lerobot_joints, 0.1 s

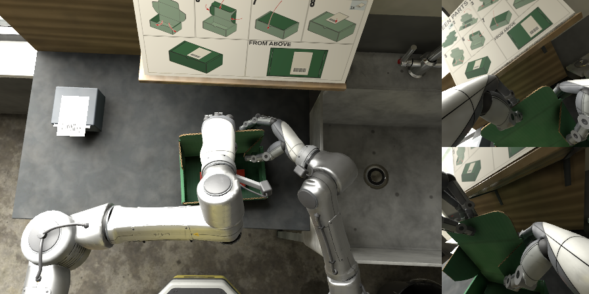R joints 30 28 -9 100 65 -64 40, 706 -156 152, -6 82 -57, 100 8 0, 57, tips 12 11 134, 24 84 135, 6 85 135, -11 85 131. L joints 73 16 -63 95 21 -98 84, 703 -93 251, 26 2 -97, -96 -7 -26, 0, tips 17 -42 134, 26 -55 136, 6 -56 134, -11 -57 130. Torso joints 722. Base. Camera 500 -84 1079, 20 0 -98, 1 -100 1
{"right_j1.pos": 29.5, "right_j2.pos": 28.4, "right_j3.pos": -9.1, "right_j4.pos": 99.5, "right_j5.pos": 64.8, "right_j6.pos": -63.6, "right_j7.pos": 40.5, "right_grip.pos": 55, "right_thumb_x.pos": 12.1, "right_thumb_y.pos": 11.3, "right_thumb_z.pos": 134.2, "right_index_x.pos": 24.4, "right_index_y.pos": 84.4, "right_index_z.pos": 135.4, "right_middle_x.pos": 6.4, "right_middle_y.pos": 84.5, "right_middle_z.pos": 135.2, "right_ring_x.pos": -11.3, "right_ring_y.pos": 85.4, "right_ring_z.pos": 131.2, "left_j1.pos": 73.3, "left_j2.pos": 16.0, "left_j3.pos": -63.5, "left_j4.pos": 94.8, "left_j5.pos": 21.3, "left_j6.pos": -97.6, "left_j7.pos": 83.6, "left_grip.pos": 0, "left_thumb_x.pos": 17.2, "left_thumb_y.pos": -42.1, "left_thumb_z.pos": 133.6, "left_index_x.pos": 25.9, "left_index_y.pos": -55.3, "left_index_z.pos": 135.7, "left_middle_x.pos": 6.2, "left_middle_y.pos": -56.0, "left_middle_z.pos": 133.9, "left_ring_x.pos": -11.0, "left_ring_y.pos": -56.8, "left_ring_z.pos": 130.4, "t1.pos": 721.7, "forward.pos": 0.0, "left.pos": 0.0, "turn_left.pos": 0.0}

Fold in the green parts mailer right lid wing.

{"right_j1.pos": 29.6, "right_j2.pos": 28.4, "right_j3.pos": -9.0, "right_j4.pos": 99.4, "right_j5.pos": 64.8, "right_j6.pos": -63.6, "right_j7.pos": 40.4, "right_grip.pos": 54, "right_thumb_x.pos": 12.3, "right_thumb_y.pos": 12.6, "right_thumb_z.pos": 133.7, "right_index_x.pos": 24.8, "right_index_y.pos": 83.9, "right_index_z.pos": 135.2, "right_middle_x.pos": 5.9, "right_middle_y.pos": 84.2, "right_middle_z.pos": 135.3, "right_ring_x.pos": -11.8, "right_ring_y.pos": 85.4, "right_ring_z.pos": 131.5, "left_j1.pos": 73.0, "left_j2.pos": 15.9, "left_j3.pos": -63.8, "left_j4.pos": 94.4, "left_j5.pos": 21.1, "left_j6.pos": -97.2, "left_j7.pos": 83.8, "left_grip.pos": 0, "left_thumb_x.pos": 11.2, "left_thumb_y.pos": -63.6, "left_thumb_z.pos": 124.8, "left_index_x.pos": 21.0, "left_index_y.pos": -38.0, "left_index_z.pos": 127.6, "left_middle_x.pos": 6.1, "left_middle_y.pos": -48.4, "left_middle_z.pos": 130.4, "left_ring_x.pos": -10.9, "left_ring_y.pos": -52.6, "left_ring_z.pos": 128.6, "t1.pos": 721.2, "forward.pos": -0.2, "left.pos": 0.1, "turn_left.pos": 0.0}
